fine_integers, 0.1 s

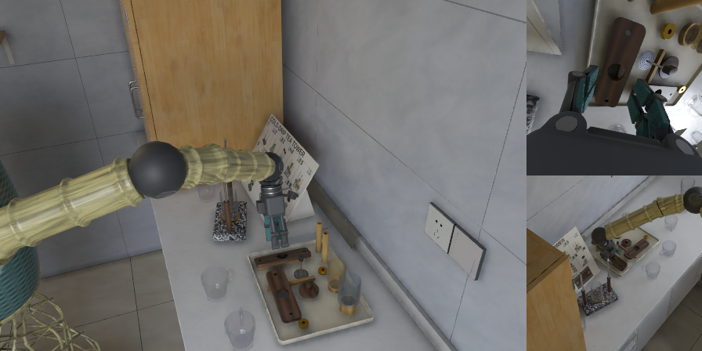R 875 -123 863, -3 -32 -95, -7 -94 32, 61. Camera 519 -1140 1775, 26 81 -53, 94 -33 -4
87475,-12337,86291,28094,-1096,-306,6053

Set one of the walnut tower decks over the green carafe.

87421,-13063,83958,28068,-1097,-304,6055
